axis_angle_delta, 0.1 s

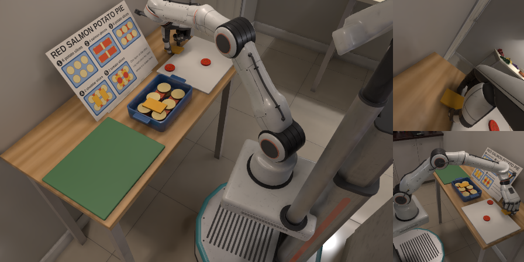R 656 -427 32, -1 -1 -100, -13 -99 1, 35, tips 21 27 176, 22 105 178, 9 61 106, -14 57 94, -30 55 85. Base. Camera 97 678 909, 23 -59 -77, -92 -39 3

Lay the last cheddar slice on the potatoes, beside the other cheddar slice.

position: 0.0 0.1 -0.3; rotation: -0.28 -0.06 -0.96 1.6; gripper: 3.5; thumb: 0.0 0.0 0.1; index: 0.0 0.1 0.1; middle: 0.0 0.0 0.0; ring: 0.0 0.0 0.0; little: 0.0 0.0 0.0
base: 0.0 0.0 0.0
